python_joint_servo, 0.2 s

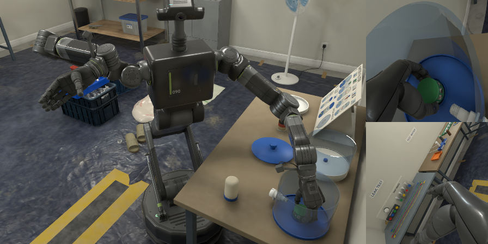R joints 26 119 8 138 -124 97 8, 375 -466 530, 95 -28 -16, -31 -92 -22, 96, tips 15 -12 123, 21 106 124, 4 106 125, -13 107 122, -28 104 102. L joints 60 34 -57 66 -131 60 -159, 636 267 35, -11 1 -99, -99 9 11, 49, tips 16 -15 124, 24 -78 125, 6 -78 125, -10 -43 56, -22 -41 51. Torso joints 248. Base. Camera 1188 -355 940, -79 24 -56, 31 95 -3
right.servo_j([0.455, 2.081, 0.133, 2.406, -2.164, 1.696, 0.140])
right.gripper.move(0.096)
right.move_thumb(0.015, -0.012, 0.123)
right.move_index(0.021, 0.106, 0.124)
right.move_middle(0.004, 0.106, 0.125)
right.move_ring(-0.013, 0.107, 0.122)
right.move_little(-0.028, 0.104, 0.102)
left.servo_j([1.056, 0.599, -0.994, 1.145, -2.278, 1.045, -2.777])
left.gripper.move(0.049)
left.move_thumb(0.016, -0.015, 0.124)
left.move_index(0.024, -0.078, 0.125)
left.move_middle(0.006, -0.078, 0.125)
left.move_ring(-0.010, -0.043, 0.056)
left.move_little(-0.022, -0.041, 0.051)
torso.move(0.248)
base.move(0.000, 0.000, 0.000)

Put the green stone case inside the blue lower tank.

left.servo_j([1.061, 0.600, -0.993, 1.148, -2.274, 1.053, -2.777])
left.gripper.move(0.033)
left.move_thumb(0.018, -0.041, 0.119)
left.move_index(0.022, -0.064, 0.123)
left.move_middle(0.006, -0.067, 0.123)
left.move_little(-0.021, -0.041, 0.052)
